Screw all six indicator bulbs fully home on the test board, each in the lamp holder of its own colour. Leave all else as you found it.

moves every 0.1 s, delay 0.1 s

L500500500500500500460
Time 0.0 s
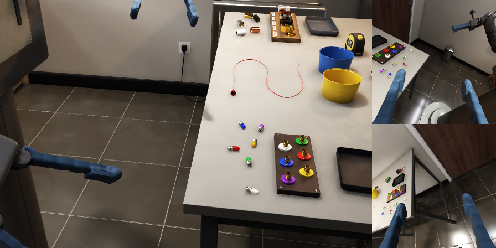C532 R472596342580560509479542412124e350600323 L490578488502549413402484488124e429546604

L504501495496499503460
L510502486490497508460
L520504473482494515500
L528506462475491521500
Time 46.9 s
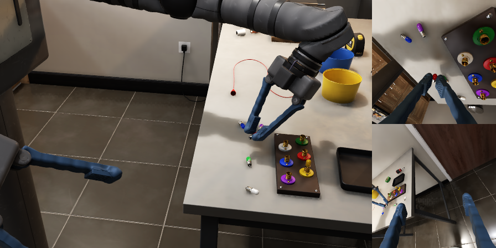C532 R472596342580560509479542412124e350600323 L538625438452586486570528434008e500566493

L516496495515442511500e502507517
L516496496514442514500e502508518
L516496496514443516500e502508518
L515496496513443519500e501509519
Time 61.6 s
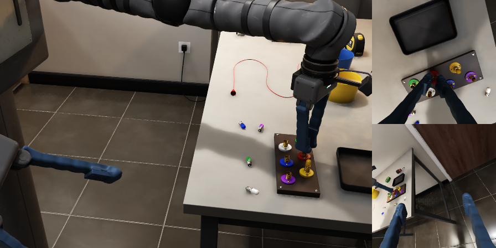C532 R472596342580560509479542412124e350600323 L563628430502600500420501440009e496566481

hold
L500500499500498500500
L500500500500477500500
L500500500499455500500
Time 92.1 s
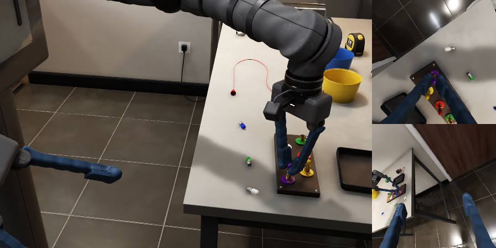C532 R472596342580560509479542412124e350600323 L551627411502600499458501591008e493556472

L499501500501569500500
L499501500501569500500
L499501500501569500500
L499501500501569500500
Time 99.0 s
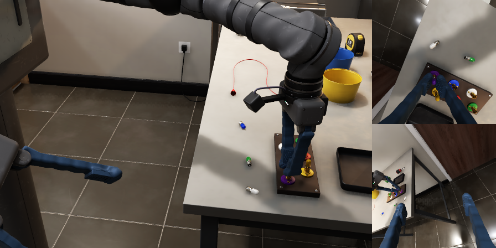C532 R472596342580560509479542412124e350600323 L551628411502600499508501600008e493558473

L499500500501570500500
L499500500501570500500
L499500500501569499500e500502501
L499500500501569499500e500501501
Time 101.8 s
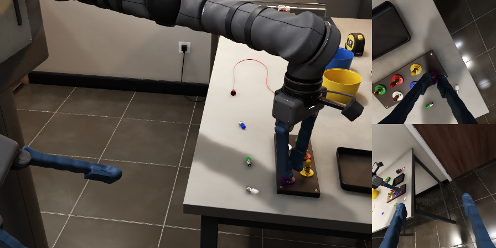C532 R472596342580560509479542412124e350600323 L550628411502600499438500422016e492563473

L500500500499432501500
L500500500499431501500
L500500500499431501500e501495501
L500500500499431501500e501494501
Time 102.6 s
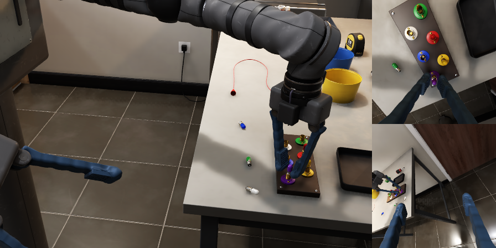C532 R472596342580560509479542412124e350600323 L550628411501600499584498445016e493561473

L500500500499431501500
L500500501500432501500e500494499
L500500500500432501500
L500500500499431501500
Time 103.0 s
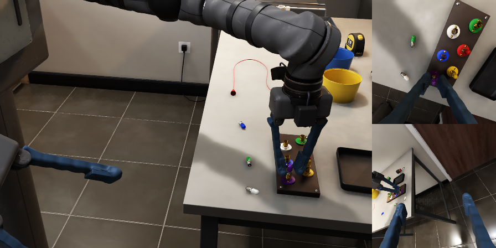C532 R472596342580560509479542412124e350600323 L550628411501600499597499525016e493560473

L500500500499431501500
L500500500499431501500
L500500500499432501500
L500500500499432500500e501493501
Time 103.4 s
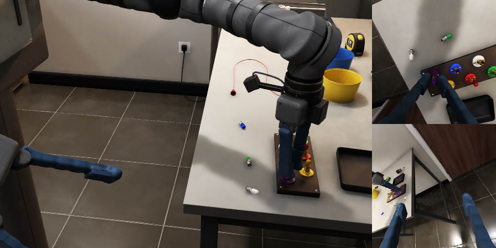C532 R472596342580560509479542412124e350600323 L550628411501600499555500583016e492559472

L500500500499432500500
L500500500499431501500
L500500500499431501500
L500500500499431501500
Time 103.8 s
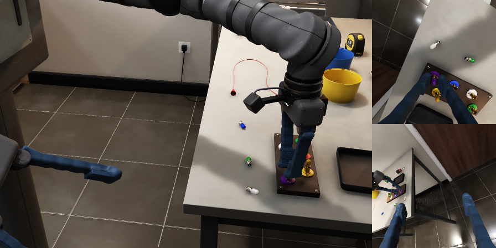C532 R472596342580560509479542412124e350600323 L551628411501600499466501594016e492557472

L499500500499431501500
L499500500499435500500e501493502
L500500500499455500500
L500499500500477500500
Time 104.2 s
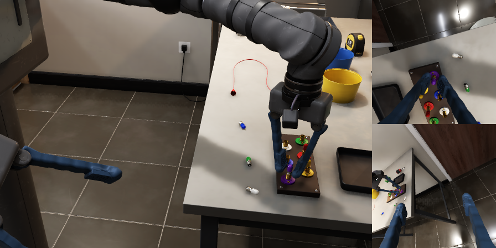C532 R472596342580560509479542412124e350600323 L550628411502600499411502545016e492556472

hold
L500500500500499500484
hold
hold
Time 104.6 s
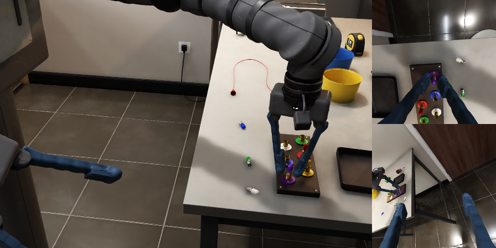C532 R472596342580560509479542412124e350600323 L550628411502600499408502539016e492556472

hold
hold
hold
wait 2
L500500500500523500500
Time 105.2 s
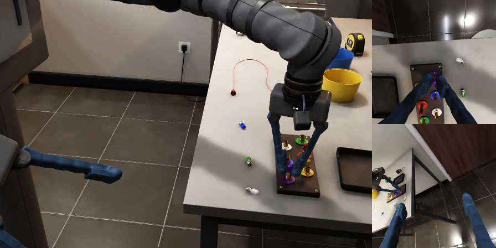C532 R472596342580560509479542412124e350600323 L550628411502600499408502539008e492556472

L500500500500546500500
L500500500501564500500
L500500500501567499500
L500500500501568499500
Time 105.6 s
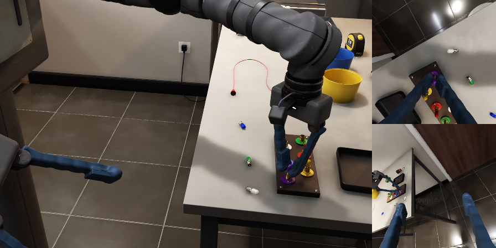C532 R472596342580560509479542412124e350600323 L550628411501600499441501581008e492557472

L500500500501568499500e501501503
L500500500501569500500
L500500500501569500500
L500500500501569500500
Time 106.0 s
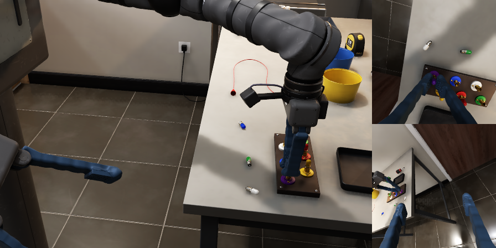C532 R472596342580560509479542412124e350600323 L550628411501600499520501598008e493558472

L500500500501569499500
L500500500501568499500
L500500500501568499500
L500500500501568499500e501501503
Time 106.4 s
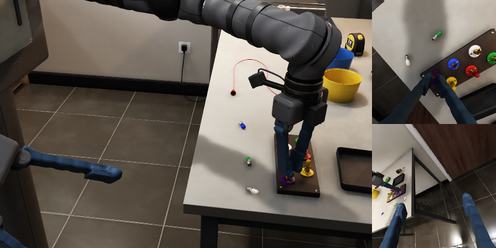C532 R472596342580560509479542412124e350600323 L550628411501600499586499552008e492560472

L500500500500569499500e502500503
L500500500501569499500
L500500500501569499500
L500500500501569499500
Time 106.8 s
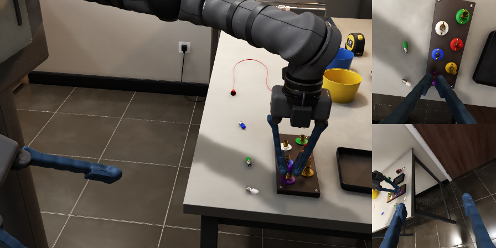C532 R472596342580560509479542412124e350600323 L550628411502600499592498462008e493561472

L500500500501569500500
L500500500501568500500
L500500500501568499500
L500500500500569499500e502501504
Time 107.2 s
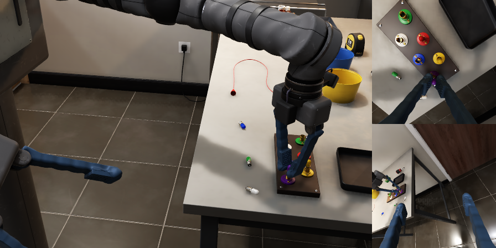C532 R472596342580560509479542412124e350600323 L550628411501600499543499410008e492562471

L500500500500569499500
L500500500501569499500
L500500500501568499500
L500500500501568499500
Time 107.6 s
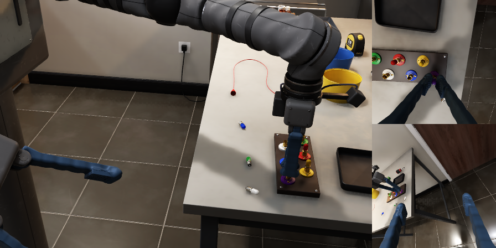C532 R472596342580560509479542412124e350600323 L550628411501600499462500407008e492563472

L500500500501565500510
L500499500500546500508
L500499500500524500500
hold
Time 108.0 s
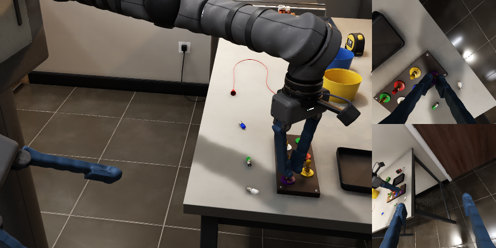C532 R472596342580560509479542412124e350600323 L550628411501600499412501452008e492564471

hold
L500500500
L500501500500495500500
L500501500500476500500
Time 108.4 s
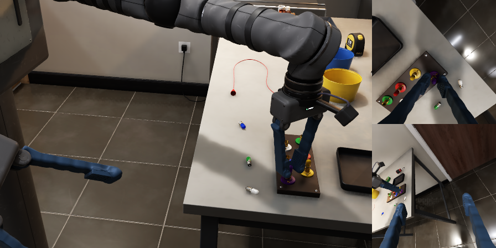C532 R472596342580560509479542412124e350600323 L550628411501600499411501454016e492565472

L500500500499454500500e501496502
L500500500499439501500e501495502
L500499500499433501500e501494502
L500500500499432501500
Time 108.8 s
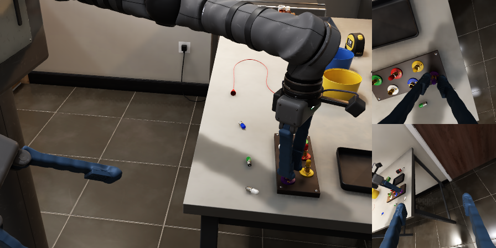C532 R472596342580560509479542412124e350600323 L550628411501600499446500416016e492564472

L500500500499431501500
L500500500499431501500
L500500500499431501500
L500500500500431501500
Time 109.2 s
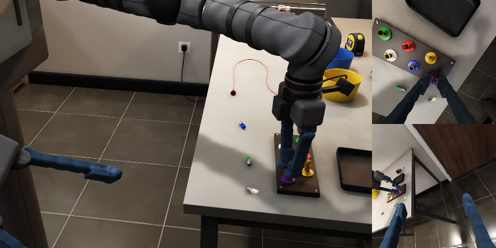C532 R472596342580560509479542412124e350600323 L550628411501600499536498407016e492563472

L500500501500432501500e501495501
L500500501499432501500e501494502
L499500500499432500500
L500500500499431501500
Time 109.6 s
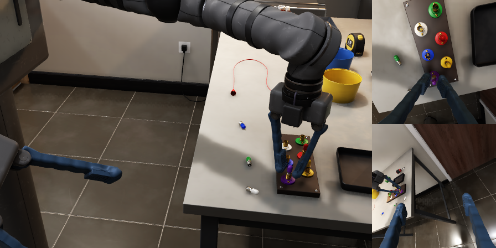C532 R472596342580560509479542412124e350600323 L550628411502600499593498463016e493561473

L499500500499431501500
L500500500499431501500
L500500500499431501500
L500500500499431501500e499494498
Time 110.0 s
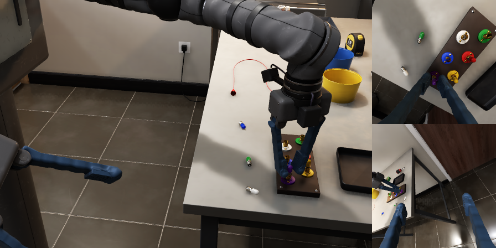C532 R472596342580560509479542412124e350600323 L550628411501600499590499545016e493561473

L500500500499431501500
L500499501499432501500
L500500500499432501500
L500500500499432501500
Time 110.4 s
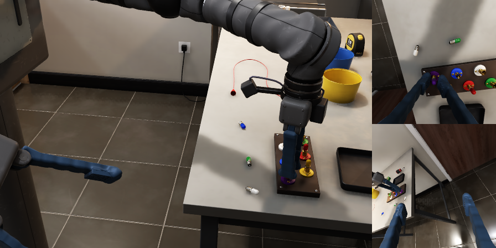C532 R472596342580560509479542412124e350600323 L550628411501600499537501593016e493559473

L500500500499431501500
L500500500499431501500e500493500
L500500501499431500500
L500500500499431500500
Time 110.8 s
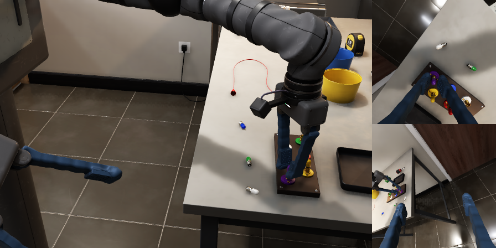C532 R472596342580560509479542412124e350600323 L550628411501600499447502585016e493557473

L500500500499435501500
L500500500499455501500
L500499500500477501500
hold
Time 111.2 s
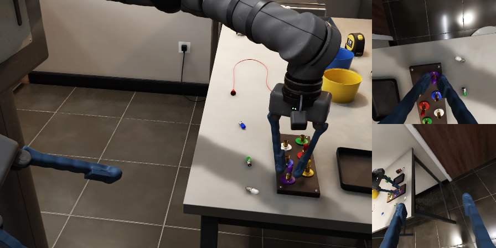C532 R472596342580560509479542412124e350600323 L550628411501600499408502540016e493556472

L500500500500499500484
hold
hold
hold
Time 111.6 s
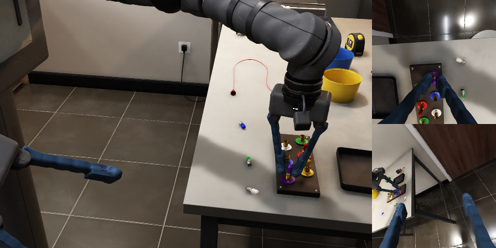C532 R472596342580560509479542412124e350600323 L550628411501600499408502539009e493556472

hold
hold
L500500500500523500500
L500500500501546499500
L500500500501564499500
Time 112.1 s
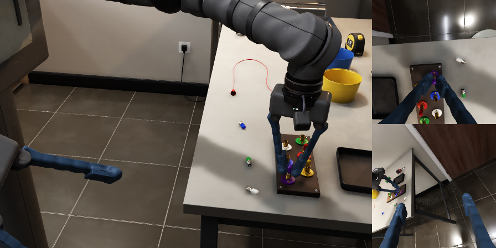C532 R472596342580560509479542412124e350600323 L550628411501600499410501544008e492556472

L500500500501568499500e501502501
L500500500501569500500e500501501
L500500500501569499500
L499500500501569499500
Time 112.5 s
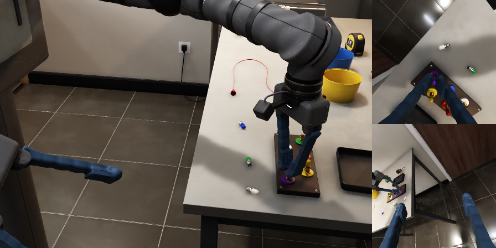C532 R472596342580560509479542412124e350600323 L550628411501600499478501598008e493558472

L499500500501568499500
L499500500501568500500
L499500500501568500500
L499500500501569500500
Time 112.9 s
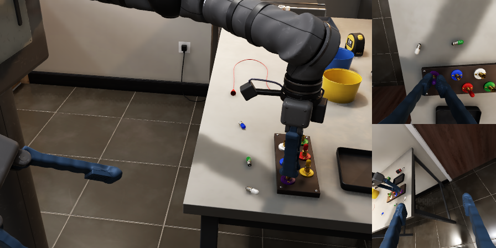C532 R472596342580560509479542412124e350600323 L550628411502600499549500587008e493559473

L499500500501569499500e500501500
L500500500501569499500
L500500500501569499500
L500499500501569500500
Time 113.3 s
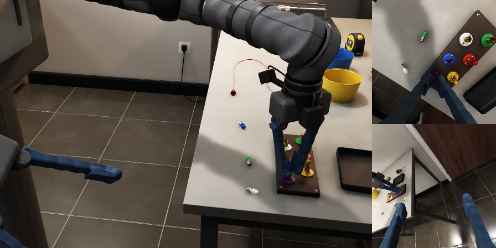C532 R472596342580560509479542412124e350600323 L550629411502600499597499523008e493560473

L500499500501568499500
L500499500501568499500
L500499500501569499500
L500499500501569500500e500501501
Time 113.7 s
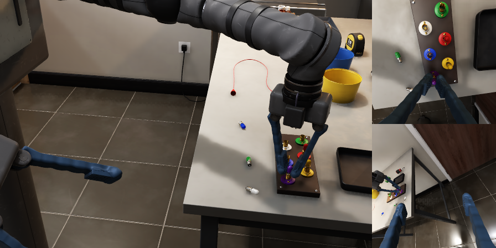C532 R472596342580560509479542412124e350600323 L550629411501600499576498435008e492563472

L500499500501569499500e501500502
L500499500501568499500e501500503
L500499500501568499500
L500499500501569500500
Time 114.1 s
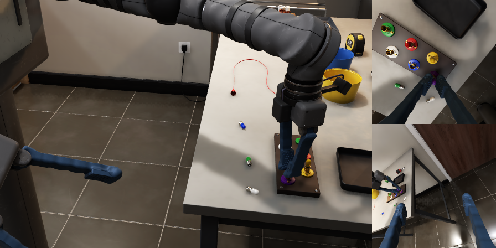C532 R472596342580560509479542412124e350600323 L550629411502600499513499401008e492563472

L500499500501569500500
L500499500501569499500
L500499500500565499510
L500499500500546499508
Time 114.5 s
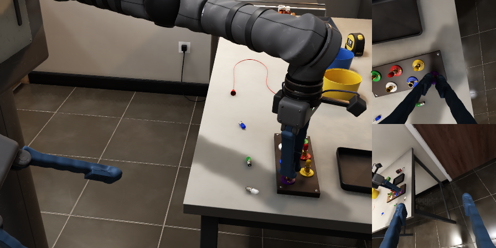C532 R472596342580560509479542412124e350600323 L550629411501600500436501423008e492564471

L500499500500523500500
hold
L500501500500497500500
L500501500500477500500e501496501
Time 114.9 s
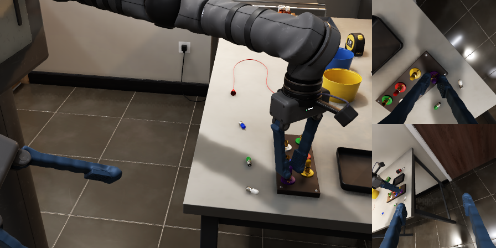C532 R472596342580560509479542412124e350600323 L550628411501600499411501455016e492565472

L500501500499455501500
L500500500499438501500
L500500500499432501500
L500500500499431501500
